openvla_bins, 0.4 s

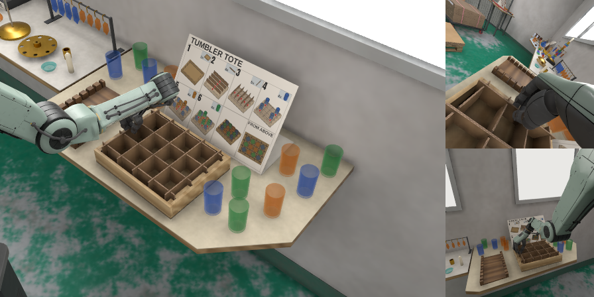R -289 -67 1564, -8 66 74, -78 -51 37, 0, tips 20 46 148, 30 64 149, 8 63 150, -13 51 67. Base. Camera 1160, 3 -70 -72

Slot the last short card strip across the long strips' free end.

128 129 130 128 128 128 1 128 122 130 129 130 129 129 130 130 128 128 128 128 128 128
